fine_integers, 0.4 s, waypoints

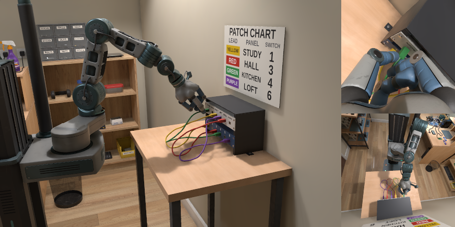R 604 91 977, 60 7 -80, 12 -99 0, 2, tips 0 -10 158, -15 0 129, 0 11 158, 23 0 97. Base. Camera 233 -1149 1372, 18 94 -30, 98 -20 -4
60438,9104,97735,-29409,-1788,-9855,239,0,-1007,15770,-1485,0,12940,0,1132,15766,2273,0,9673,0,0,0

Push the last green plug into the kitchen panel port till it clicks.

60184,9019,97548,-29357,-1800,-10026,0,0,-614,15589,-1777,0,12675,0,430,15486,2353,0,9832,33,0,-2
